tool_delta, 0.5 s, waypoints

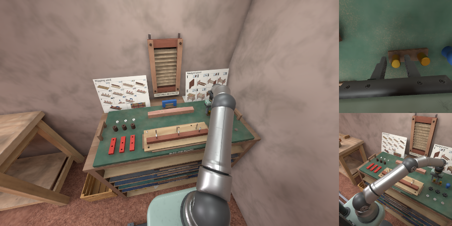R 342 660 709, 0 100 0, 98 0 19, 40. Base. Camera 718, 0 69 72, 100 0 0

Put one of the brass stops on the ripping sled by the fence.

R500500487500500500460
